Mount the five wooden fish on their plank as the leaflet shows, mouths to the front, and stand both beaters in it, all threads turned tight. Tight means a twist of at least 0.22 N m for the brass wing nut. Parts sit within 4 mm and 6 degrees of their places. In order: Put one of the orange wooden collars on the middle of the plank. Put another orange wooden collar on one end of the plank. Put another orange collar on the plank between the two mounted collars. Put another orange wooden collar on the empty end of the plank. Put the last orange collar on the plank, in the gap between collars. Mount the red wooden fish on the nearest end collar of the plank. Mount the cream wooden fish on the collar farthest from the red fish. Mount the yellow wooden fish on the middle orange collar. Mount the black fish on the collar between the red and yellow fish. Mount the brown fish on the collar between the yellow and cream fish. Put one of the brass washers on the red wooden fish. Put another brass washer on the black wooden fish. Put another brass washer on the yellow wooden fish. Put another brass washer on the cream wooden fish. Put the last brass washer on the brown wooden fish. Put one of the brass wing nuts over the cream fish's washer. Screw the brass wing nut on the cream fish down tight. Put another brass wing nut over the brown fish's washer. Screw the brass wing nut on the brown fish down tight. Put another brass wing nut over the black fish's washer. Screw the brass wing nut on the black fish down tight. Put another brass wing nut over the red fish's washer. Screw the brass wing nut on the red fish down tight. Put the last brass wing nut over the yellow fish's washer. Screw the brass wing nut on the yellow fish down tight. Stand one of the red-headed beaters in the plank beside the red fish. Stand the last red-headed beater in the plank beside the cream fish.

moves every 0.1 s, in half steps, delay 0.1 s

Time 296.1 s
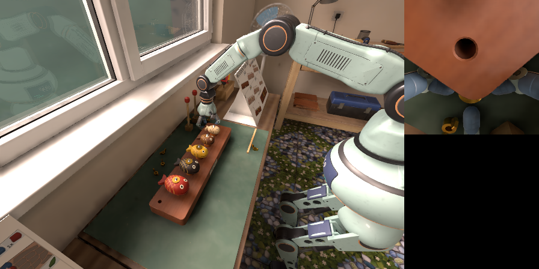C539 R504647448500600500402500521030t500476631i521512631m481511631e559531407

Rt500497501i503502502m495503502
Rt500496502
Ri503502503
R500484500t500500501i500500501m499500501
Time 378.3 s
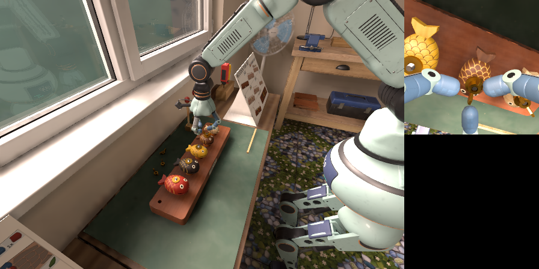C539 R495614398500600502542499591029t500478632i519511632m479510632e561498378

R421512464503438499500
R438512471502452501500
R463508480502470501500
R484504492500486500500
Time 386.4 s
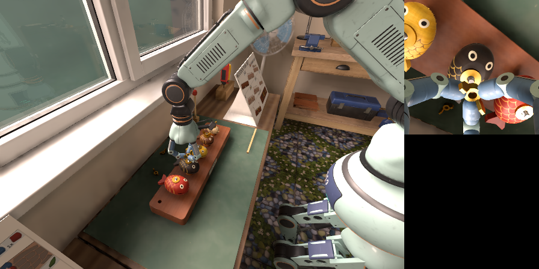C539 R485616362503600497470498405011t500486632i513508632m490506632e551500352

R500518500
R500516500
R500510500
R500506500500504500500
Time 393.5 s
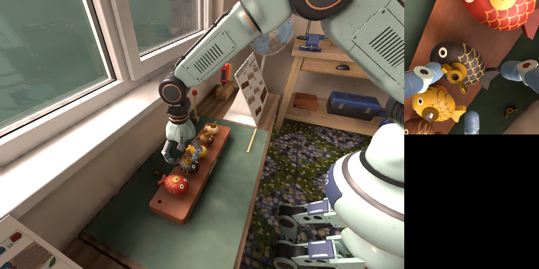C539 R480615362500600500408500539071t500456646i538521645m463522646e549501351

R458500491t500499500
R458500513
R468502529t500504500
R482502541t500505499
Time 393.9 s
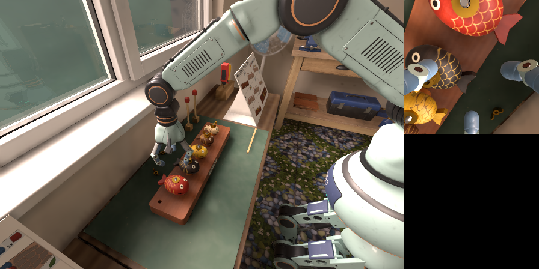C539 R472615363500600499408501540074t500452646i538521645m463522646e545508352

R501502542t500506499
R520502538t500506499
R535500526t500504500
R543500507
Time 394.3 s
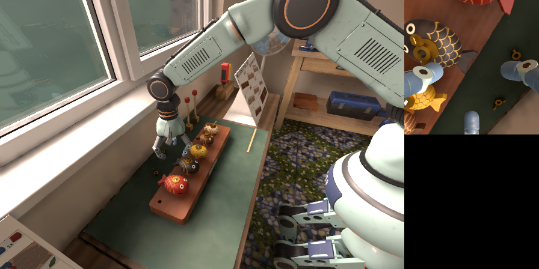C539 R475615371500600499408500540068t500460645i538521645m463522646e547506355

R541500489
R533500472t500497500
R517500461t500495500
R497500457
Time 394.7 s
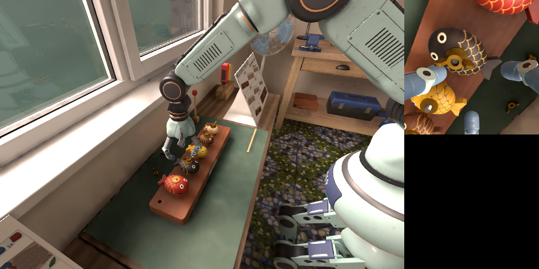C539 R482615366500600499408500540068t500461645i538521645m463522646e550501353

R478502464t500495501
R465502474
R458500494t500498501
R459500514t500501500
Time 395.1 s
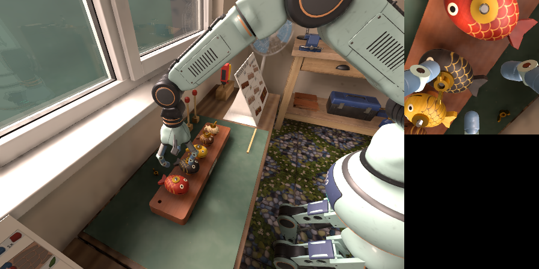C539 R475615361500600499408500539073t500453646i538521645m463522646e547505351

R470502530
R483502539t500505499
R503500543
R522500539t500506499
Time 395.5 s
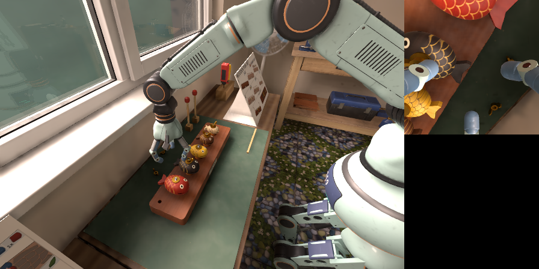C539 R472616368500600499408500540071t500455646i538521645m463522646e545509354

R537500524
R544500506
R541500486
R532502471t500497501
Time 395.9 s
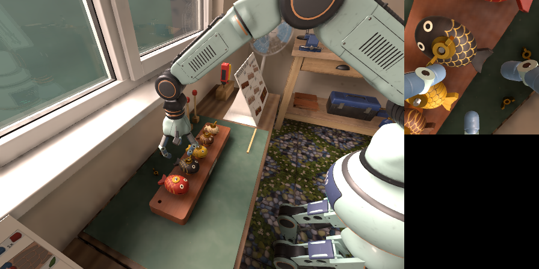C539 R480615370500600499408500540067t500461645i538521645m463522646e549503355

R515502460t500496501
R496500456t500495501
R476500464t500495501
R462500477
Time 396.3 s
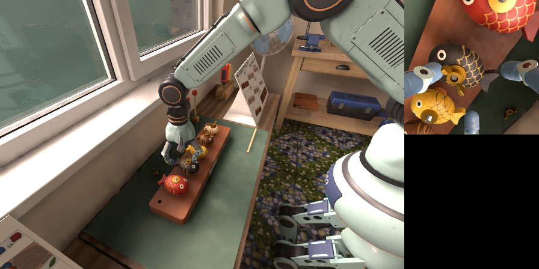C539 R480616362500600500408500539071t500456646i538521645m463522646e549502351

R459500497t500499500
R461502515
R471502533t500503499
R483500539t500500501i495497493m505497493
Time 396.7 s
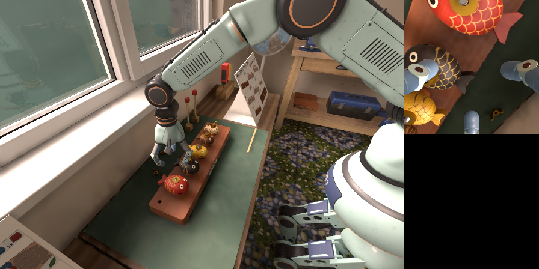C539 R472616364500600499408501540074t500452646i538521645m463522646e545508352

R489492527i489494487m510494487
R495482511502498501500m510494488
R521480495502486501500t500503500i500501501m500500501
R549484485500474500500t500509499i499500502m501499502
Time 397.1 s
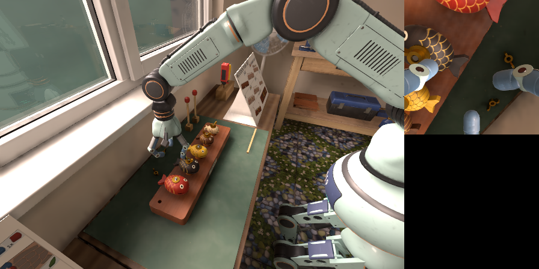C539 R472613366499600500407500536057t500455647i528516635m472516635e546507353

R564496480498468499500t500512497i495497499m505497499
R559506480498470499500t500512497i490494495m510494495
R547508481500476500500t500500496i500500495m500500495
R533506486501482498500t500500494i501501498m499501498
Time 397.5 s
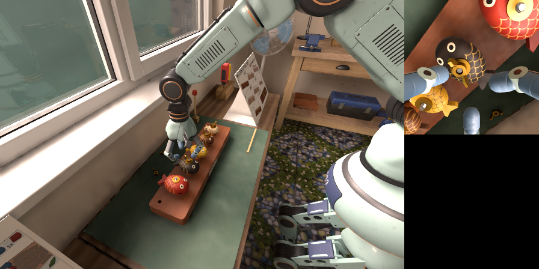C539 R484613362499600499401499516042t500466644i523513633m477513634e552497352

R519504493501490498500t500501491
Rt500504491
R500500500t500506494
Rt500502498i498499499m502499499
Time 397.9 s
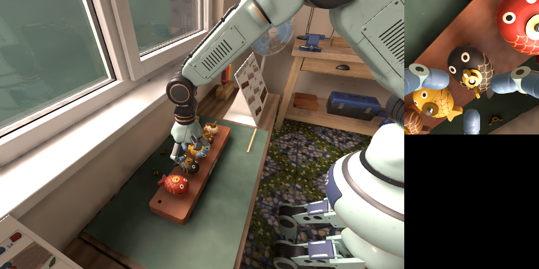C539 R486614362500600500401500511045t500468634i525515633m475515633e553496351

Rt500504499i496497500m504497500
R500506500498508499500t500508499
R498512499498514499500i496498500m504497500
R498518499500510500500t500505498i496498498m504498498
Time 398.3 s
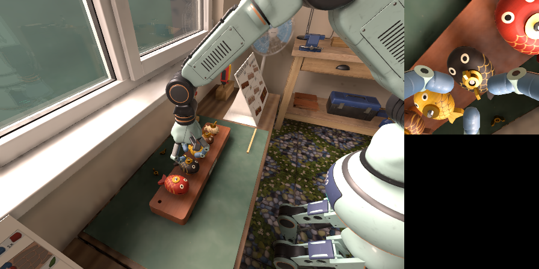C539 R486615361500600499401501516034t500475633i522512633m478512633e552497351

R500522500t500509495i487493492m513493492
R500522500t500500499i497498498m504498498
R500518500t500505497i491495495m509495495
R498510499t500497503i506503504m495504504
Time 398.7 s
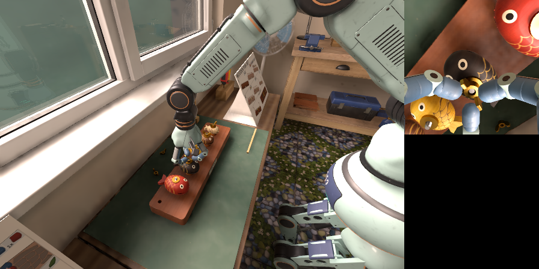C539 R486619362500600499402500518020t500480630i514508628m485507629e551500352

R498506499i505503504m494505505
Rm492507506
R500500500
Rt500506500i497498501m504498500
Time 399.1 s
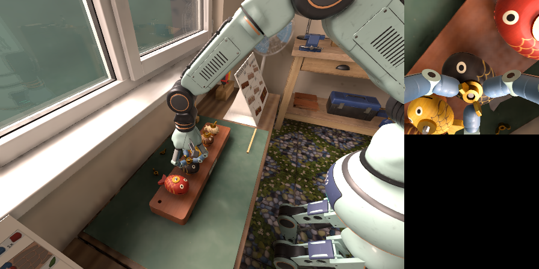C539 R486620361500600499402500518030t500478632i519511632m479513634e550500352

hold
hold
Rt500498500i496497500m505497499
Ri496497500m505497499
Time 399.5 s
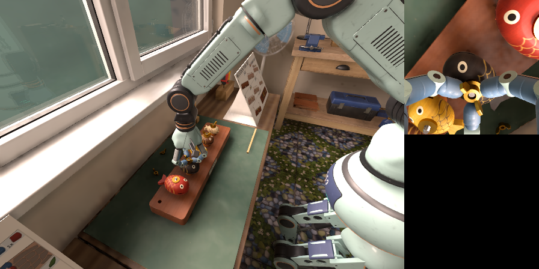C539 R486620362500600499402500518020t500483633i515509633m484510633e550500352

Ri495498500
Ri495498500m505497499
Ri500500499m505498499
Ri500500499m506498499
Rm506498499
Rm506498499
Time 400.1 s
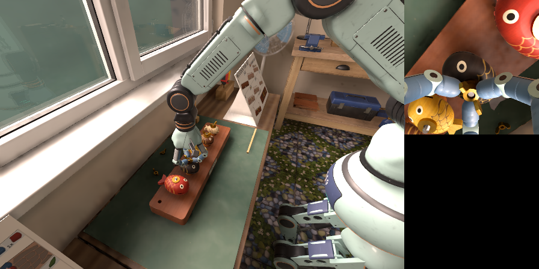C539 R486620362500600499402500518017t500480632i513507633m487506634e550500352

Rt500508496i490495493m511495492
Rt500515491i481490484m519490482
Rt500519487i476486477m525487474
Rt500516489
Rt500516489i476485477m527488474
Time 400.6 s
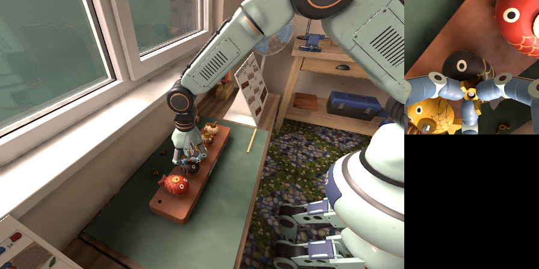C539 R486620362500600499402500518012t500485630i512507631m487504633e550500352

Rm527489474
hold
hold
R501500496500532500500
R499500497500566500500
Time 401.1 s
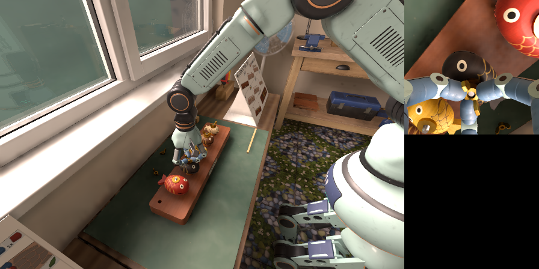C539 R486620362500600499404500527011t500486631i511507632m488504634e550500352

R499500497501588498500
R499500497503604499500m527490473
R499500497502610501500
R498498499500610500500
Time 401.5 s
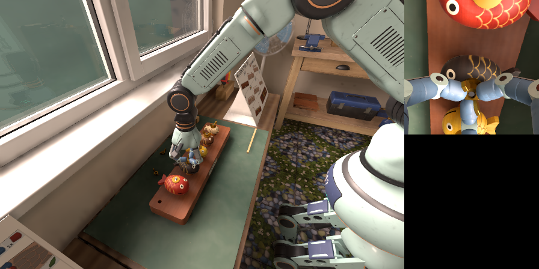C539 R486620362500600499446500584011t500486631i512508632m488504634e550500352

R497498498500612500500
R496500499503610499500
R496498499503588499500i476485477m528491472
R496498499500566500500
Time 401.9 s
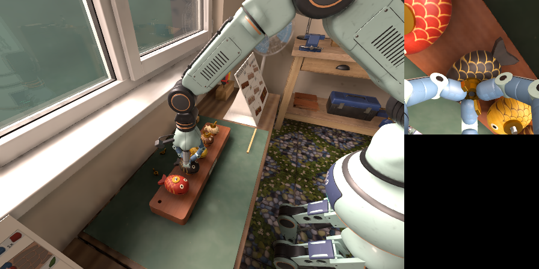C539 R486620362500600500520500598011t500486631i512507632m489504634e550500352

R494500501500552500500
R494500501500546500500
R494500501500544500500
R493500503500542500500
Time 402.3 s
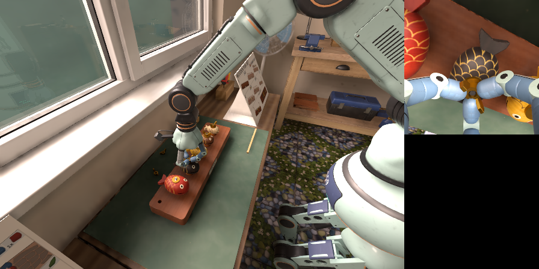C539 R487620361499600500552501585011t500486631i514507632m491506634e551500352

R493500503501532498500i473487477m525489473
R494500506501522498500i473486477m523486473
R494500506500516500500
R494500506500516500500
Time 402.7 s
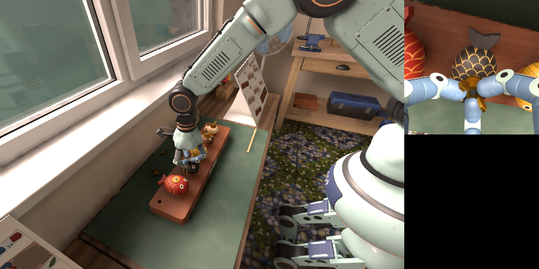C539 R487620361499600500566501575011t500486631i515506632m492506634e551499351

R499502502500500500500
hold
hold
hold
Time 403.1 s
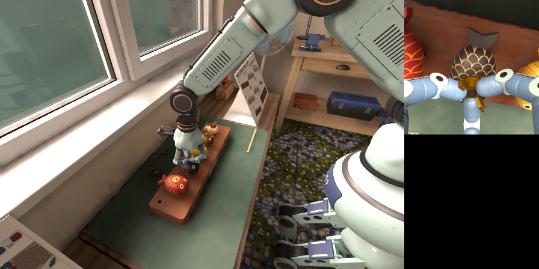C539 R487620361499600500566501575011t500486631i515505632m491505634e551499351

hold
R500500500500500500500
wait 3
Ri473488478m522488476
Rt500507495i485493491m512493489
R497500501t500499500i499500500m499500500
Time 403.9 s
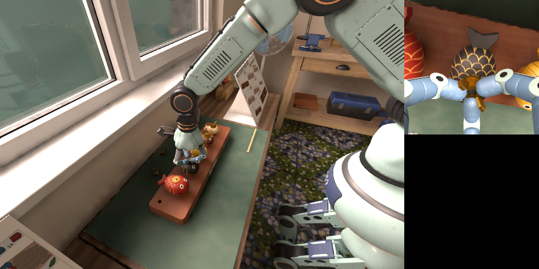C539 R487620361498600500566501575011t500485631i515505632m491505634e551499351

Rt500497500i502501500m498501500
Rt500495500i504502500m496502500
Rt500494501i505504500m491506499
Rt500494501i503504500m490506498
Rt500495501i500503500m494504498
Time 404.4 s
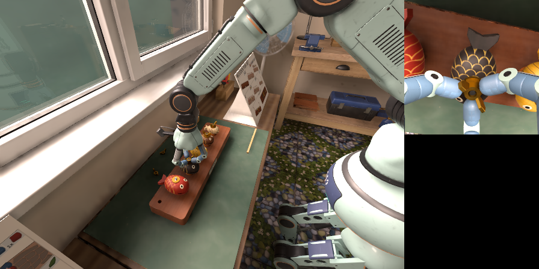C539 R487620361499600500566501575024t500479632i519509632m484510633e551499351

Rt500499501i498501500m498501499
Rt500502500m501499500
Rt500503500
Rt500502500
